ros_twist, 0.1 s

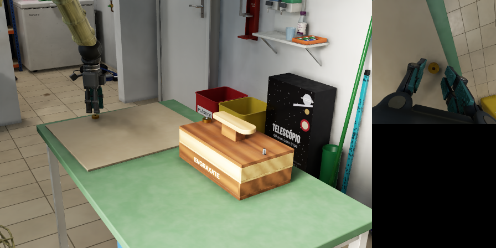R 626 91 58, -1 -1 -100, 49 87 -1, 46. Camera 291 -1533 633, 38 85 -37, 91 -41 0

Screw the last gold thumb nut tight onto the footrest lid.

twist: {linear: {x: -0.007, y: -0.002, z: -0.062}, angular: {x: 0.00, y: 0.00, z: 0.00}}
gripper: {position: 0.046}
